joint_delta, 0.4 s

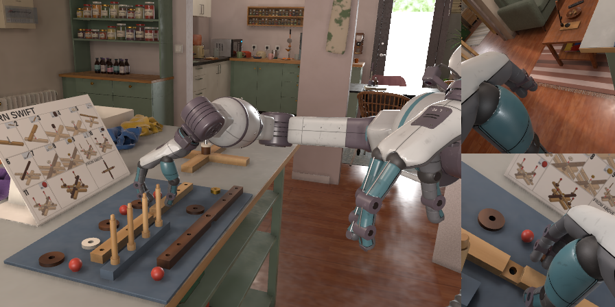R joints 99 71 -51 111 49 -97 75, 736 -494 903, 0 0 -100, 70 -71 1, 40, tips 21 28 153, 34 88 154, 9 88 155. L joints 145 54 -75 132 82 -97 77, 585 138 1089, 0 0 -100, -100 0 0, 119, tips 21 14 152, 30 -130 154, 6 -130 154. Torso joints 274. Base. Camera 1025 494 1331, -43 -86 -28, -90 44 3

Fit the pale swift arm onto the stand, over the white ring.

R492505482500496520518487t500507500i500494500m500493500 B500500500
